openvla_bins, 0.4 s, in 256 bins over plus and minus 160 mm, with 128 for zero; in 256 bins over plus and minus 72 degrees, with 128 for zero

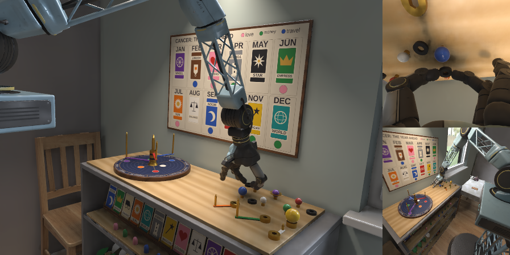R 212 209 1048, 21 90 38, -58 -20 79, 24, tips 0 -26 158, 30 110 168, 0 21 160, -30 109 170. Camera 1301, 5 -99 -16

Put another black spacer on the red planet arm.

128 126 128 128 128 128 15 128 128 128 128 129 128 128 128 128 128 130 127
